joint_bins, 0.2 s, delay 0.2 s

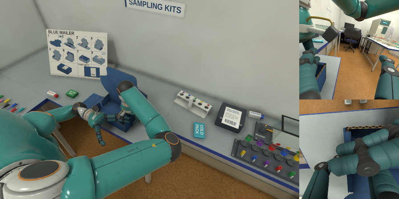R joints 66 42 -57 100 66 -93 -25, 459 -121 27, 4 0 -100, 1 100 0, 4, tips 0 -11 144, 12 10 144, -12 10 145. L joints 28 20 -38 101 104 -45 23, 341 -122 94, -3 -100 -2, -99 3 14, 126, tips 0 83 141, 12 -83 142, -12 -81 143. Torso joints 471. Base. Camera 63 -462 724, 59 35 -72, 50 -87 -1

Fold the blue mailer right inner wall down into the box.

128 128 128 128 128 128 128 0 128 128 128 128 128 128 128 128 128 128 128 128 128 128 128 128 255 128 128 128 128 128 128 128 127 127 128 128 128 128
